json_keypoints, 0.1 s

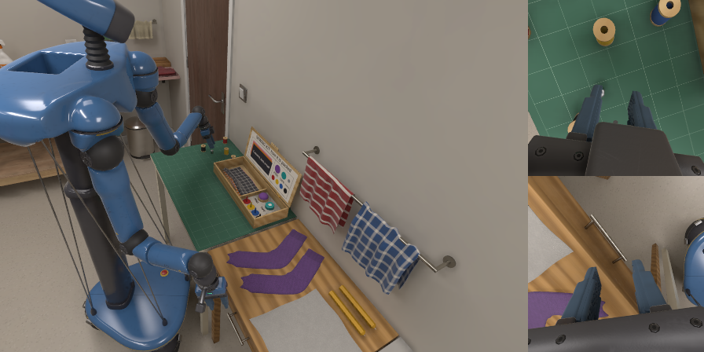R 439 -410 92, 26 0 -97, -97 1 -26, 40. L 321 649 80, 35 -1 -94, -2 -100 0, 35. Base. Camera 468 -1004 1108, 9 79 -60, 99 -4 10
{"right": {"points": [407.8, -409.6, 208.1, 468.0, -409.8, 100.1, 409.9, -409.3, 84.4]}, "left": {"points": [278.7, 649.7, 192.2, 320.1, 621.3, 79.8, 321.0, 676.0, 79.7]}, "base": [0.0, 0.0, 0.000]}

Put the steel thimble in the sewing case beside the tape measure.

{"right": {"points": [407.9, -409.7, 208.0, 468.1, -410.0, 99.9, 410.0, -409.5, 84.3]}, "left": {"points": [267.8, 666.1, 182.3, 307.7, 637.1, 69.5, 309.6, 691.8, 69.4]}, "base": [-0.1, -0.2, 0.000]}
